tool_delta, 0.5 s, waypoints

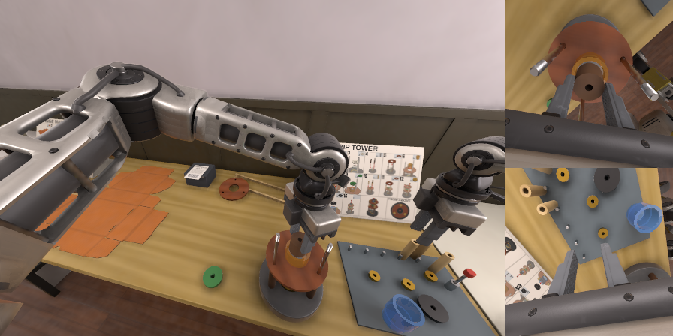R 402 349 253, 1 100 0, -39 0 -92, 33. L 107 336 230, 0 100 1, 29 1 -96, 38. Base. Camera 551, 0 54 84, 100 0 0

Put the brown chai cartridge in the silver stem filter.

R500500500500500501500 L501501527499500500497 B500500500
